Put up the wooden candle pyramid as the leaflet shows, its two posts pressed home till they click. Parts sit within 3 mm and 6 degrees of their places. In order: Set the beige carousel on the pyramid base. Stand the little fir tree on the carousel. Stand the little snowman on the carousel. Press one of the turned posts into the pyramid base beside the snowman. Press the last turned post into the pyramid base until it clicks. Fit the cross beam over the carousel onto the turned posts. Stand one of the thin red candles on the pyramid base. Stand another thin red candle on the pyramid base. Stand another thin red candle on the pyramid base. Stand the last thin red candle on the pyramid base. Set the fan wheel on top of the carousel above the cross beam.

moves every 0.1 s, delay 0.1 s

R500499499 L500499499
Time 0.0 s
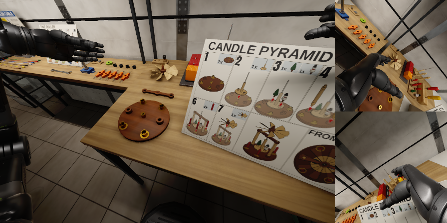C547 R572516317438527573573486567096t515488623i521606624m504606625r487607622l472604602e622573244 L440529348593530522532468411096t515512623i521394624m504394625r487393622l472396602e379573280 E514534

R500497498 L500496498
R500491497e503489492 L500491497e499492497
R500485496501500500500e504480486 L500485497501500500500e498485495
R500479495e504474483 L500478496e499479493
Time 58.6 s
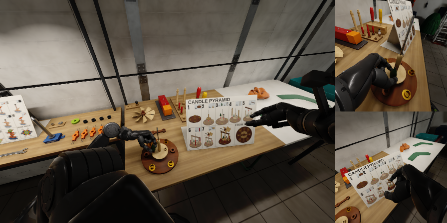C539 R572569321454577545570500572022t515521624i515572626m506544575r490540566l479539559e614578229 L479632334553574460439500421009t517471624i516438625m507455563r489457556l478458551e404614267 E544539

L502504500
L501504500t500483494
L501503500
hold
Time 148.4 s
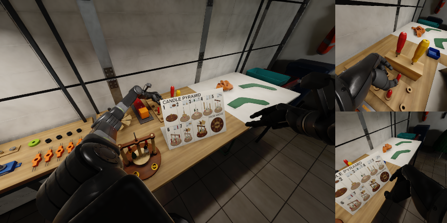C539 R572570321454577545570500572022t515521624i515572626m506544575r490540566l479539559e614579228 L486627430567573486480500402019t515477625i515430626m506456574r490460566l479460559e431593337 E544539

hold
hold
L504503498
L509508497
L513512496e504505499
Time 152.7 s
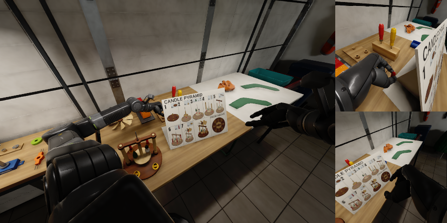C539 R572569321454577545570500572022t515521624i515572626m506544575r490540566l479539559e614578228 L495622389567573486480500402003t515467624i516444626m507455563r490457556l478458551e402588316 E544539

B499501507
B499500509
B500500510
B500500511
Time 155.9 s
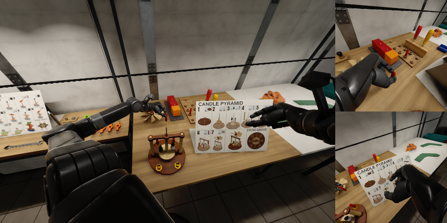C539 R572569321454577545570500572022t515521624i515572626m506544575r490540566l479539559e614578228 L495622389567573486480500402003t515467624i516444626m507455563r490457556l478458551e402588316 E544539

hold
hold
hold
hold
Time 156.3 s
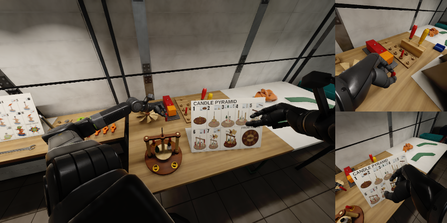C539 R572569321454577545570500572022t515521624i515572626m506544575r490540566l479539559e614578228 L495622389567573486480500402003t515467624i516444626m507455563r490457556l478458551e401588316 E544539

hold
hold
hold
hold
hold
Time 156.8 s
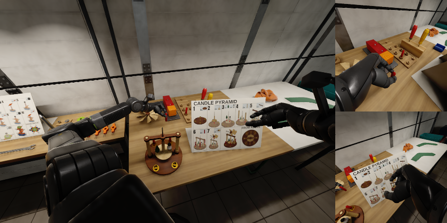C539 R572569321454577545570500572022t515521624i515572626m506544575r490540566l479539559e614578228 L495622389567573486480500402003t515467624i516444626m507455563r490457556l478458551e401588316 E544539

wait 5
B500500499
B500500496
B500500493
B501500491
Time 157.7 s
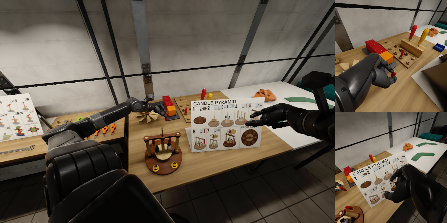C539 R572569321454577545570500572022t515521624i515572626m506544575r490540566l479539559e615578228 L495622389567573486480500402003t515467624i516444626m507455563r490457556l478458551e401588315 E544539

B501500493
B501497503
B505487506
B511474503
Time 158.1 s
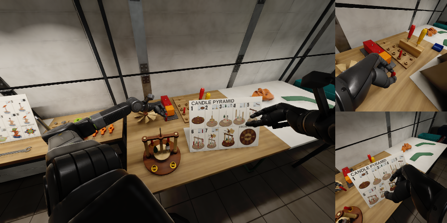C539 R572569321454577545570500572022t515521624i515572626m506544575r490540566l479539559e615578227 L495622388567573486480500402003t515467624i516444626m507455563r490457556l478458551e402588316 E544539

B514467499
B513469500
B508481500
B505492504
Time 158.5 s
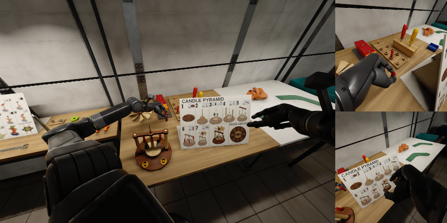C539 R572569321454576545570500572022t515521624i515572626m506544575r490540566l479539559e611579229 L494621388566574487480500402003t515467624i516444626m507455563r490457556l478458551e398588317 E544539

B509494515
B519487529
B529479543
B537473554
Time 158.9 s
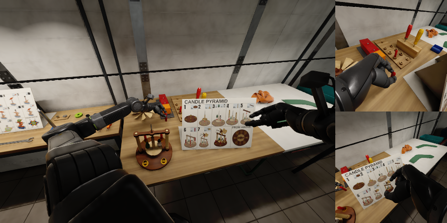C539 R572568321455577545570499572022t515521624i515572626m506544575r490540566l479539559e616578226 L496622389568572486480500402003t515467624i516444626m507455563r490457556l478458551e405588316 E544539

B544468564
Lt504482494 B547466569
B549466572
B548467571
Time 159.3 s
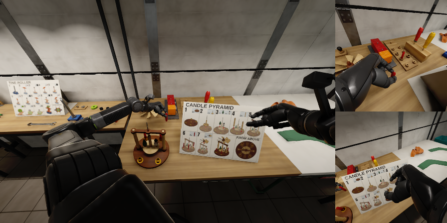C539 R572569321454576545570500572022t515521624i515572626m506544575r490540566l479539559e610579225 L495621389567573487480500402003t515467624i516444626m507455563r490457556l478458551e400588319 E544539

B546468567
B542470561
B534475552
B526481540
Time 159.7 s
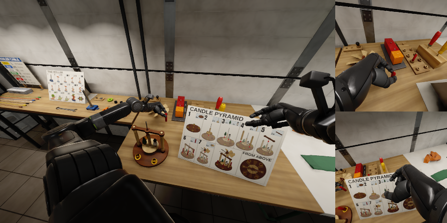C539 R571569321454577545570500572022t515521624i515572626m506544575r490540566l479539559e611578226 L494622389567573486480500402003t516467624i516444626m507455563r490457556l478458551e400588317 E544539

B517487526
B507494511
hold
hold
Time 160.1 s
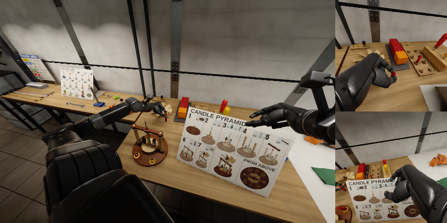C539 R571569321454577545570500572022t515521624i515572626m506544575r490540566l479539559e613578228 L494622388567573486480500402003t516467624i516444626m507455563r490457556l478458551e400588315 E544539

hold
hold
hold
hold
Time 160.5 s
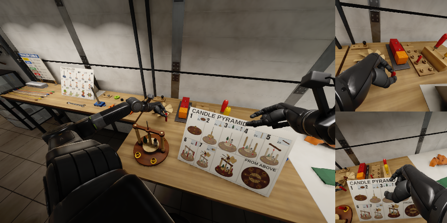C539 R572569321454577545570500572022t515521624i515572626m506544575r490540566l479539559e615578228 L495622389567573487480500402003t516467624i516444626m507455563r490457556l478458551e402588316 E544539

hold
hold
L497493496500502499500
L494485493500505499500
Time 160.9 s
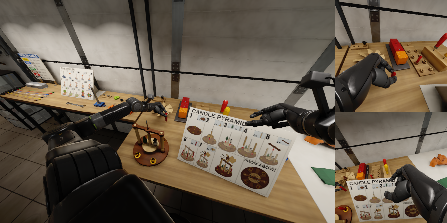C539 R572569321454577545570500572022t515521624i515572626m506544575r490540566l479539559e614578228 L495622388567573486480500402003t516467624i516444626m507455563r490457556l478458551e402588316 E544539

L489475488500508498500
L484468484499510497500
L480462481499513496500
L478457480499515496500t501482494
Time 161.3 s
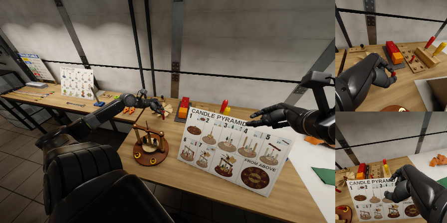C539 R572569321454577545570500572022t515521624i515572626m506544575r490540566l479539559e614578228 L489611383567571478469500405003t516467624i516444626m507455563r490457556l478458551e399589312 E544539

L478455479499515496500
L478455479499515496500
L478456479499516496500
L478456478499516495500
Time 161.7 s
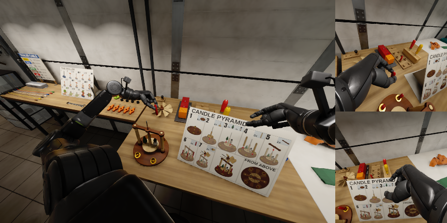C539 R572569321454577545570500572022t515521624i515572626m506544575r490540566l479539559e615578228 L480593374565567464450502413003t515467624i516444626m507455563r490457556l478458551e398591309 E544539

L477458474499517495500
L475461471499516496500e499494503
L473467467499513500500e496495498
L472473462500509505500
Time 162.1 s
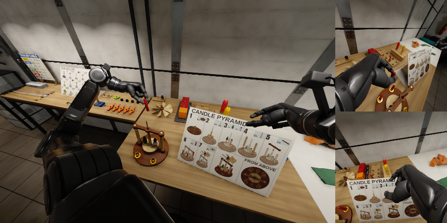C539 R572569321454577545570500572022t515521624i515572626m506544575r490540566l479539559e615578228 L469577363559563450433505426003t515467624i516444626m507455563r490457556l478458551e399590309 E544539

L472480457501506509500
L473486455501504511500
L475495454501503512500e491502480
L479504454501502512500e484496469
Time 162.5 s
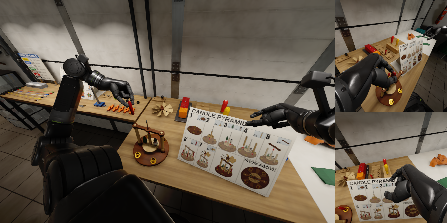C539 R572569321454577545570500572022t515521624i515572626m506544575r490540566l479539559e615578228 L457570345548570447427498431003t515467624i516444626m507455563r490457556l478458551e397591306 E544539

L490518457501499509500e484503457
L502532463501496505500e493517452
L515541475501494501500
L523544486501493499500
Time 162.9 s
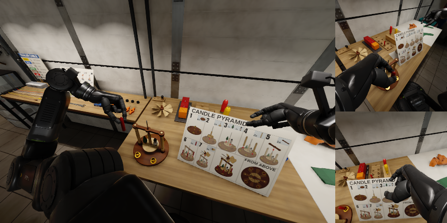C539 R572569321454577545570500572022t515521624i515572626m506544575r490540566l479539559e615578229 L454580329542576450430492429003t515467624i516444626m507455563r490457556l478458551e392594290 E544539

L528545493501492497500
L529545495501492497500
L529545495501493497500
L528545495501493498500
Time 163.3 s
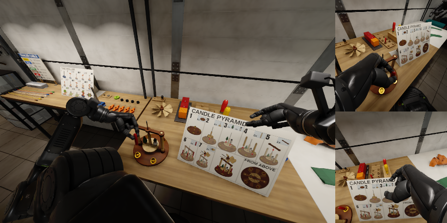C539 R572569321454577545570500572022t515521624i515572626m506544575r490540566l479539559e615578228 L465599326549575456438495422003t515467624i516444626m507455563r490457556l478458551e397606274 E544539

L527544495502492498500
L525542496502492498500
L519538497501494498500
L512533498501495499500
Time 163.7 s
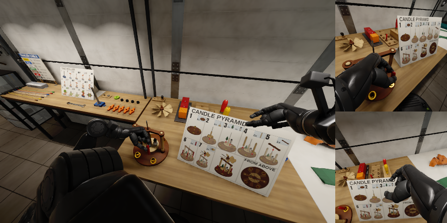C539 R572569321454577545570500572022t515521624i515572626m506544575r490540566l479539559e614578229 L476617325556574462446498416003t515467624i516444626m507455563r490457556l478458551e406615261 E544539

L505525499501496499500
L502517499501497500500
L501508500500498500500
hold
